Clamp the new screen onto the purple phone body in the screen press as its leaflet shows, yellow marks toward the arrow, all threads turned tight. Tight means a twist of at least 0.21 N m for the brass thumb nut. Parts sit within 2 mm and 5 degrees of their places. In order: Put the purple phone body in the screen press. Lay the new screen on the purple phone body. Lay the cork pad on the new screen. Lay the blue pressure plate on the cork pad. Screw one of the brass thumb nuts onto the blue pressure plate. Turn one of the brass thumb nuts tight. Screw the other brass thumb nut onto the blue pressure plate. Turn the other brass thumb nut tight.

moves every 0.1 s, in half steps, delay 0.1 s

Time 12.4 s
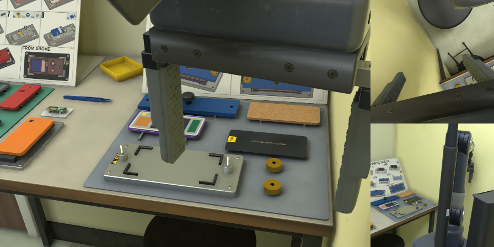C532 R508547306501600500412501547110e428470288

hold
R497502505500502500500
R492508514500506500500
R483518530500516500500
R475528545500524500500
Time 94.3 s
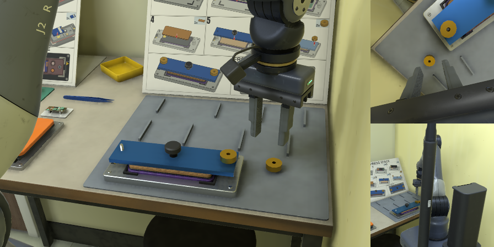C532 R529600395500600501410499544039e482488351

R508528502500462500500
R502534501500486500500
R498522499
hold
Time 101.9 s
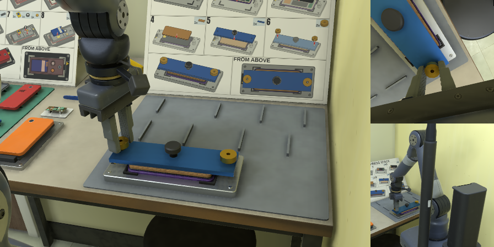C532 R465605403500600501430501428025e451479353

R500500500502608501500
R500500500502608501500
R502500501503606499500
R502500501503608499500
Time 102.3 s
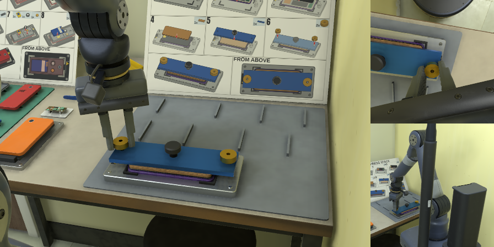C532 R465605403500600501400500501025e451479353

R502500501502608501500
R502500501502608501500
R502500501503608499500
R502500501503608499500
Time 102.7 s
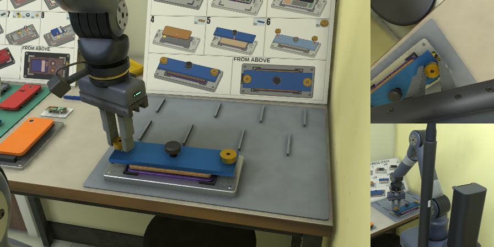C532 R464605403501600501431500573025e451479353

R503500499503608499500
R503500499502606501500
R503500499502608501500
R503500499503608499500
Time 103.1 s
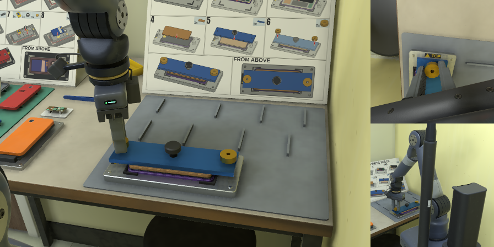C532 R464605403501600501506499600025e451479353

R503500499503608499500
R503500499502606501500
R503500499502608501500
R503500499501606498500
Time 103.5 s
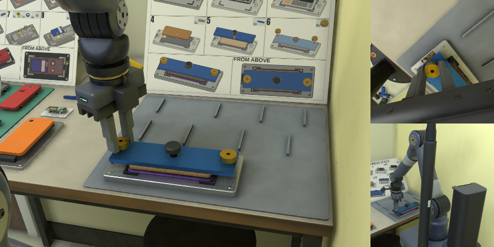C532 R464605403500600501577499564025e451479353

R501500498501608498500
R501500498503600499500
R501500498500562500500
hold
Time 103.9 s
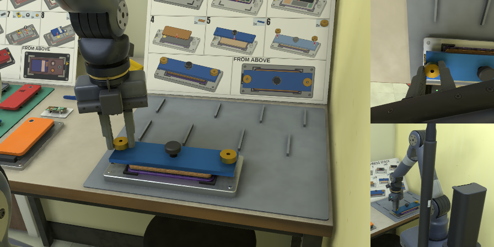C532 R465605403500600501600500502025e451479353

hold
R501500498500500500500
R501500498500500500511
hold
hold
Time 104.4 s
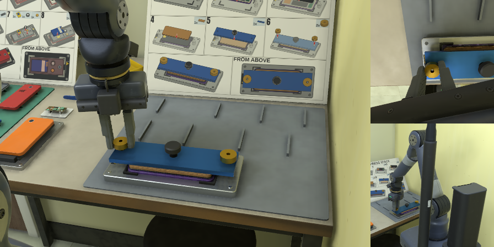C532 R465606403500600501600500501032e451479353

hold
R501498498501492498500
R501498498501454498500
R501498498500414500500
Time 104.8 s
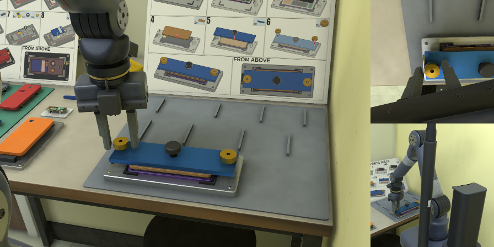C532 R465605403501600501600499508036e451479353

R501500498500394500500
R501500498500392500500
R501500498500390500500
R500498500500390500500
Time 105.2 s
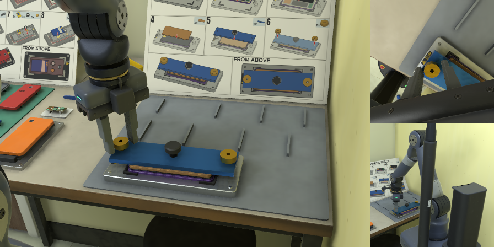C532 R465606403501600501565498576036e451479353

R500498500500390500500
R501498498498390499500
R501500498498390499500
R500500500500392500500
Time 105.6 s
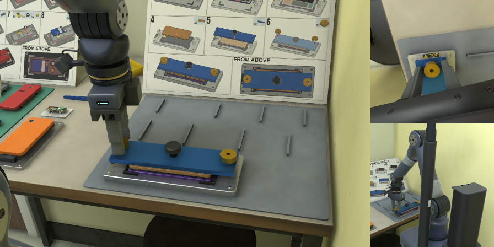C532 R465605403501600501487499599036e451479353

R501500498500392500500
R501498498500390500500
R501498498500390500500
R501500498500390500500
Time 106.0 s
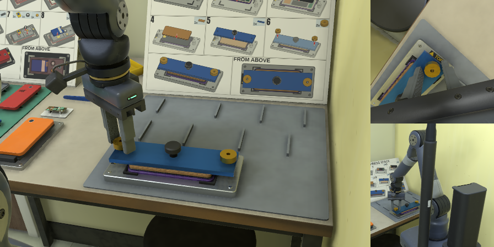C532 R465605403500600502418499558036e451479353

R499500497500390500500
R498500499500392500500
R500498500501392498500
R501498498501390498500
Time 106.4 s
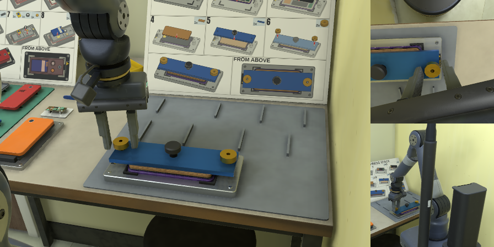C532 R465606403500600502402500479036e451479353

R501500498498390499500
R501500498498390499500
R501500498500390500500
R499498497500390500500
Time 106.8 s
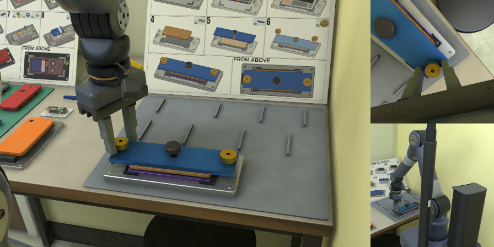C532 R465606403500600501450501414036e452479353

R501498498500392500500
R500498500501390498500
R501500498501390498500
R501500498500394500500
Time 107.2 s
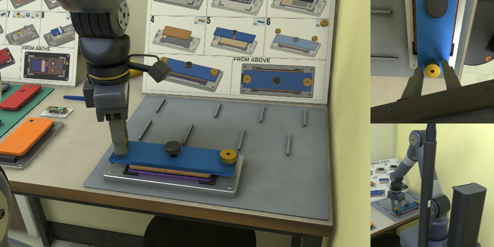C532 R465605403500600501530501405036e451479353

R501500498500426500500
R500500500500456500500
R500500500500480500500
hold
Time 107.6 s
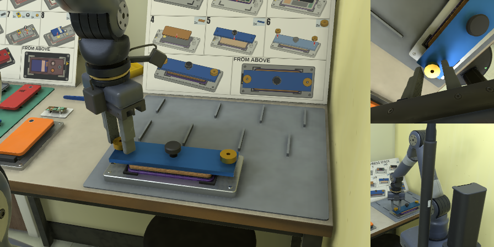C532 R465606403500600501571501430036e452479353

hold
R501500498500500500464
hold
hold
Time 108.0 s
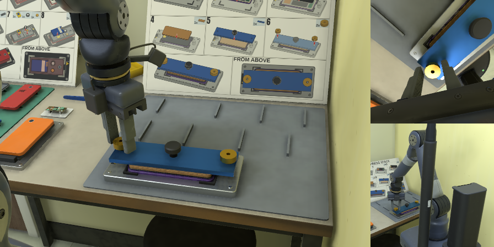C532 R465606403500600501572500431028e452480354

hold
R499498497500508500500
R499498497500548500500
R498498499500588500500
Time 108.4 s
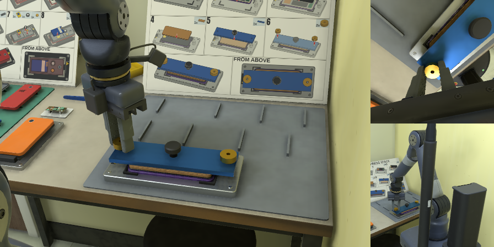C532 R465606403500600501567500425025e452479353

R498498499500606500500
R498498499502610501500
R498498499502612501500
R500498500502612501500
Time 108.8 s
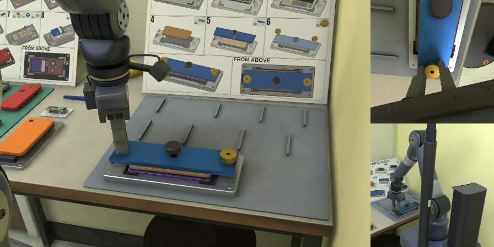C532 R465606403500600501494501400025e452479353

R499498502502610501500
R499498502502612501500
R499498502502610501500
R499498502502612501500
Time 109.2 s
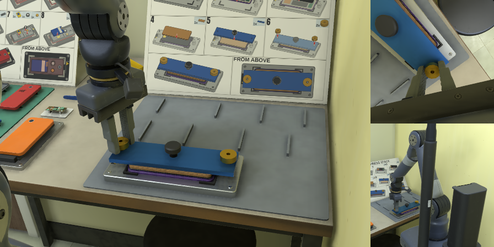C532 R465606403500600501422501437025e452479353

R499498502502612501500
R501498503503614499500
R501498503503612499500
R501498503503610499500
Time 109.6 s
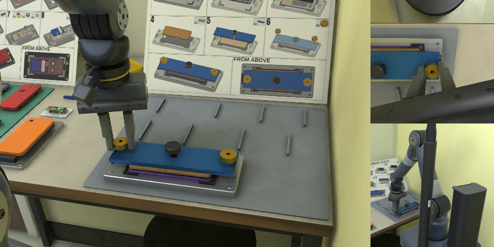C532 R465606403500600501401500516025e451479353

R501498503503612499500
R501498503503612499500
R503498502503612499500
R503498502503612499500
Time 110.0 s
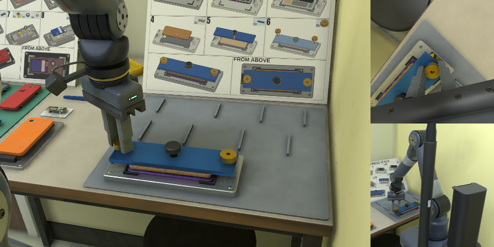C532 R464606403500600501446500584025e451479354

R503498502503610499500
R503498502503612499500
R504498500501610498500
R503496499501612498500
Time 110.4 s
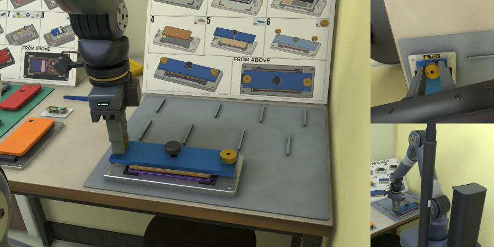C532 R464606403500600501526499596025e451480354

R503496499501612498500
R503496499501612498500
R503496499501610498500
R503496499501602498500
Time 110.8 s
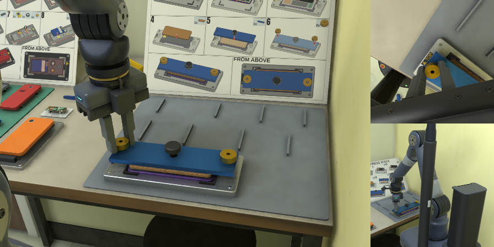C532 R464606403500600501589500545025e452480354

R501496498501564498500
R501496498501522498500
hold
hold
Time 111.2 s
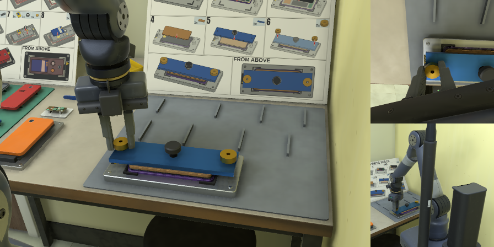C532 R465606403500600501600500507025e452480354

hold
hold
hold
R502494497
hold
hold
R502494497500500500511
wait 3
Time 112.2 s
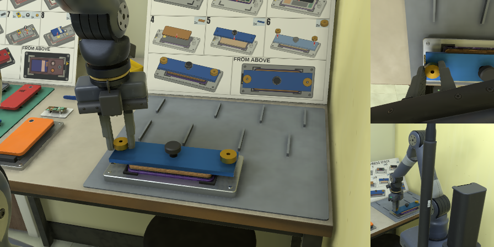C532 R465606403500600501600500507025e452480354

hold
hold
hold
hold
R498500499500474500500
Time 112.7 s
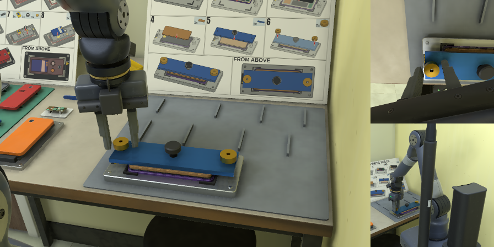C532 R465605403500600501600500507036e451479353

R498500499501430498500
R501498498501402498500
R501498498500394500500
R501500498498390499500
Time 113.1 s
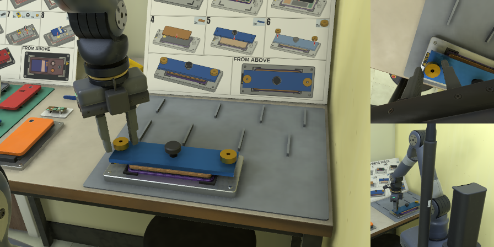C532 R465605403501600501581498558036e451479353

R501500498498392499500
R501498498500392500500
R501498498500390500500
R501498498500390500500
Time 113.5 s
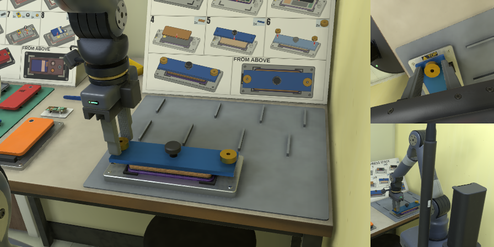C532 R465605403501600501512498599036e451479353

R500500500500390500500
R501500498500390500500
R501500498498390499500
R501498498498392499500
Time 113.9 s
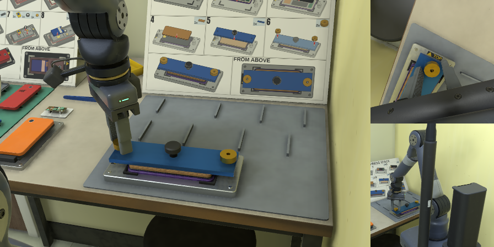C532 R465605403501600502435499576036e451479353

R500498500500392500500
R500498500500392500500
R501500498500390500500
R499500497500388500500
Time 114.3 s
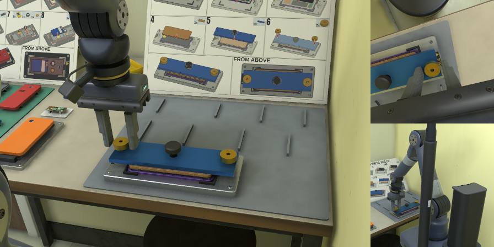C532 R465605403500600501400500504036e451479353

R499500497500390500500
R501498498500392500500
R501498498501392498500
R501498498501392498500
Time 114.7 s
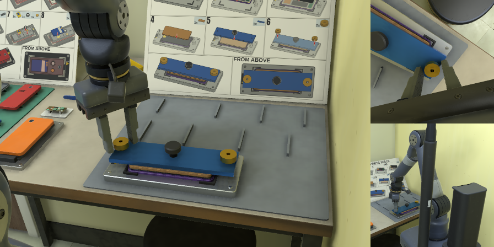C532 R465605403500600501430501429036e451479353

R500500500498390499500
R500500500498392499500
R501500498500390500500
R501498498500392500500
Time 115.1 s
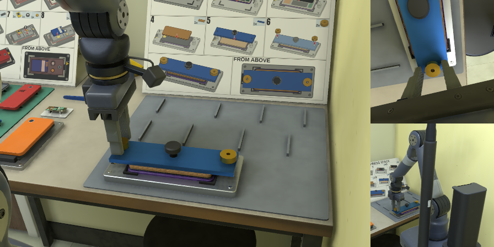C532 R465605403500600501505501400036e451479353

R501498498500390500500
R501500498500408500500
R501500498500442500500
R501500498500470500500
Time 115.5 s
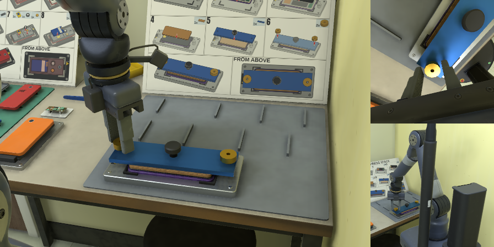C532 R465605403500600501570500428036e451479353

R500500500500488500500
hold
hold
R501498498502500501464
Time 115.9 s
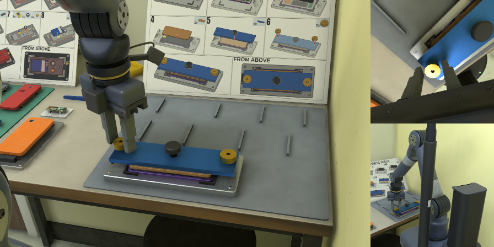C532 R465606403500600500576500435036e451479354

hold
hold
hold
hold
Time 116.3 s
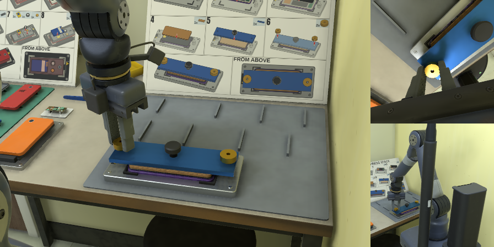C532 R465605403500600501576501435025e452479353

hold
R501500498500524500500
R501500498500566500500
R501500498500596500500
R500500500500604500500
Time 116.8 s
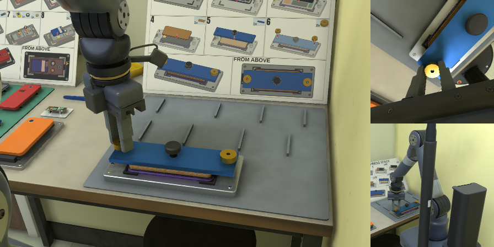C532 R465605403500600501551501414025e452479353

R500500500500606500500
R500500500500606500500
R500500500500604500500
R500500500502604501500
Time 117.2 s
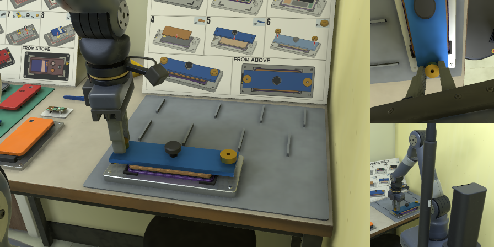C532 R465605403500600501474501403025e452479353

R499500502502604501500
R499500502502604501500
R499500502502604501500
R501500503502606501500
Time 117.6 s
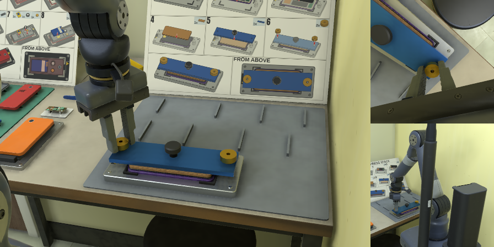C532 R465605403500600501413501451025e451479353

R501500503502604501500
R501500503502606501500
R501500503503606499500
R501500503503606499500
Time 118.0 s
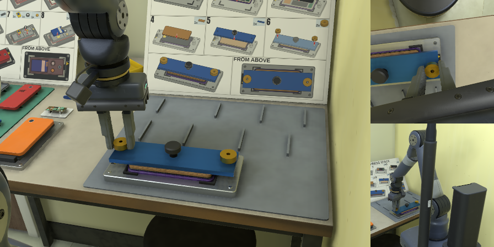C532 R464606403500600501404500527025e451479353

R503498502503604499500
R503498502503604499500
R503498502503606499500
R503498502503604499500
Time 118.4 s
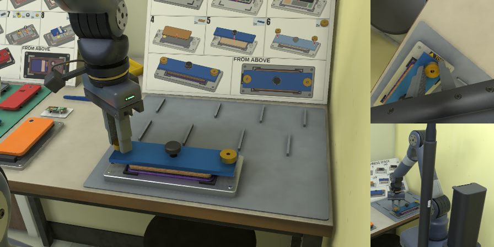C532 R464606403500600501452500588025e451479353

R503498502503606499500
R504498500503604499500
R504498500503604499500
R504498500501606498500
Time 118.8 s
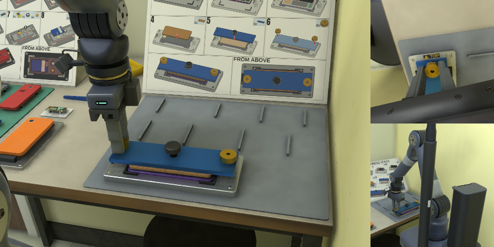C532 R464606403500600501528499596025e451479353

R503498499501606498500
R503498499501606498500
R503498499501606498500
R504498497501604498500
